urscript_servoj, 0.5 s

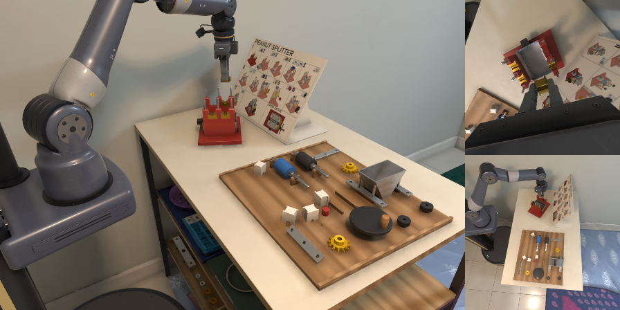R joints -11 48 53 1 78 -121, 628 117 1052, 1 3 -100, 75 67 3, 23. Torso joints 550. Base. Camera -90 -789 1423, 54 67 -51, 76 -65 -3
servoj([-0.1924, 0.8394, 0.9263, 0.0243, 1.3580, -2.1123])
rq_move(201)
set_torso([0.550])
set_base([0.000, 0.000, 0.0000])

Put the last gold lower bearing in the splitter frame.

servoj([-0.2975, 0.8807, 0.9297, 0.0283, 1.3409, -2.1614])
rq_move(255)
set_base([0.000, 0.000, 0.0001])
